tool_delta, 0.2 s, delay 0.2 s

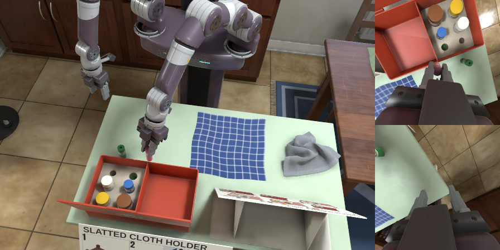R -324 1006 872, 0 100 0, -85 0 52, 56. L -109 986 595, -20 95 -25, -77 0 64, 21. Base. Camera 1155, 2 81 58, 100 -3 0

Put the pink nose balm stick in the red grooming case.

R500500500 L577574535495501513494 B500500500
